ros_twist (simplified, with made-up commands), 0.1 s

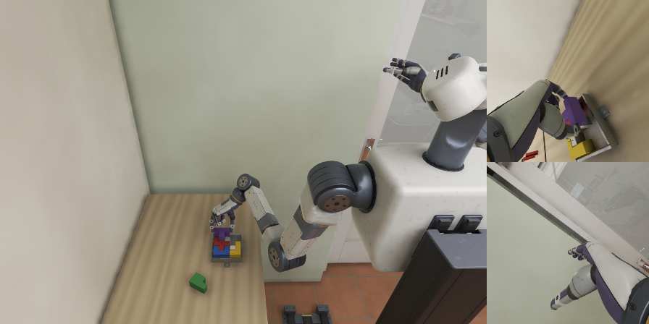R 550 -94 690, 60 79 7, 79 -61 2, 96, tips 15 -12 123, 21 106 124, 4 106 125, -13 107 122, -28 104 102. L 359 505 75, -43 1 -90, -2 -100 0, 39, tips 15 -10 125, 15 -84 126, 6 -45 63, -10 -42 56, -22 -41 51. Camera -461 461 984, 82 -4 -57, -3 -100 2

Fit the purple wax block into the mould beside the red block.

right_twist: {linear: {x: 0.000, y: 0.000, z: 0.000}, angular: {x: 0.00, y: 0.00, z: 0.00}}
right_gripper: {position: 0.096}
right_thumb: {thumb_x: 0.000, thumb_y: 0.000, thumb_z: 0.000}
right_index: {index_x: 0.000, index_y: 0.000, index_z: 0.000}
right_middle: {middle_x: 0.000, middle_y: 0.000, middle_z: 0.000}
right_ring: {ring_x: 0.000, ring_y: 0.000, ring_z: 0.000}
right_little: {little_x: 0.000, little_y: 0.000, little_z: 0.000}
left_twist: {linear: {x: 0.001, y: -0.010, z: -0.046}, angular: {x: 0.00, y: 0.00, z: 0.00}}
left_gripper: {position: 0.024}
left_thumb: {thumb_x: 0.000, thumb_y: 0.000, thumb_z: 0.000}
left_index: {index_x: 0.000, index_y: 0.000, index_z: 0.000}
left_middle: {middle_x: 0.000, middle_y: 0.000, middle_z: 0.000}
left_ring: {ring_x: 0.000, ring_y: 0.000, ring_z: 0.000}
left_little: {little_x: 0.000, little_y: 0.000, little_z: 0.000}
